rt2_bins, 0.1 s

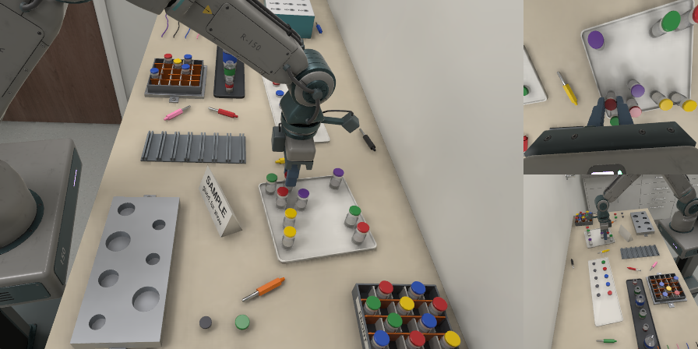R 611 -11 50, 0 1 -100, -17 -99 -1, 20. Camera 404 -495 587, 20 66 -72, 97 -22 7

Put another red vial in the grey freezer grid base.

0 128 128 136 128 129 128 217
